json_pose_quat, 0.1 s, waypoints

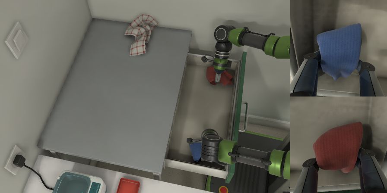R 299 -253 26, -4 0 -100, 0 -100 0, 16, tips 0 -16 145, 12 17 146, -12 16 146. L 283 123 26, 1 0 -100, 14 -99 0, 16, tips 0 17 145, 12 -15 147, -12 -17 147. Base. Camera 304 627 1277, 20 -48 -85, -96 -28 -7
{"right": {"position": [0.299, -0.253, 0.026], "rotation": [0.002, -1.000, 0.000, 0.022], "gripper": 0.016, "thumb": [0.000, -0.016, 0.145], "index": [0.012, 0.017, 0.146], "middle": [-0.012, 0.016, 0.146]}, "left": {"position": [0.283, 0.123, 0.026], "rotation": [0.001, 0.998, 0.070, 0.006], "gripper": 0.016, "thumb": [0.000, 0.017, 0.145], "index": [0.012, -0.015, 0.147], "middle": [-0.012, -0.017, 0.147]}, "base": [0.000, 0.000, 0.000]}

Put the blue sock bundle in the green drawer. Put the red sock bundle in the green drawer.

{"right": {"position": [0.298, -0.253, 0.025], "rotation": [0.001, -1.000, 0.000, 0.022], "gripper": 0.014, "thumb": [0.000, -0.015, 0.145], "index": [0.012, 0.016, 0.146], "middle": [-0.012, 0.014, 0.146]}, "left": {"position": [0.281, 0.123, 0.025], "rotation": [0.000, 0.998, 0.067, 0.002], "gripper": 0.015, "thumb": [0.000, 0.016, 0.145], "index": [0.012, -0.013, 0.146], "middle": [-0.012, -0.016, 0.147]}}
